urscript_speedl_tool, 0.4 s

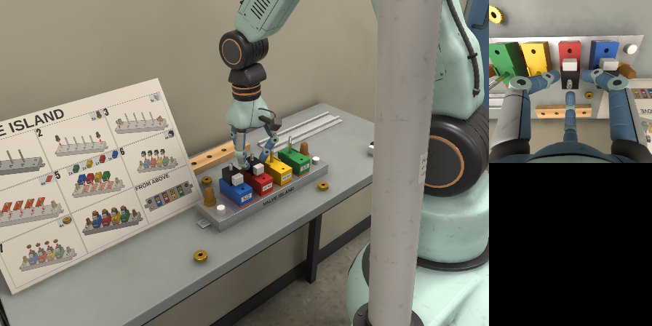R -1 484 780, 3 100 -2, -99 3 -14, 38, tips 0 -27 146, 23 14 146, -24 13 147. Base. Camera 586, -2 54 84, 100 3 0

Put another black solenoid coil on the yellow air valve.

speedl(in_tool([-0.020, -0.066, -0.093, 0.03, -0.04, 0.42]), a=5)
rq_move(175)
set_thumb([0.000, -0.008, 0.000])
set_index([0.008, 0.006, 0.000])
set_middle([-0.007, 0.004, 0.000])
set_base([0.000, 0.000, 0.000])
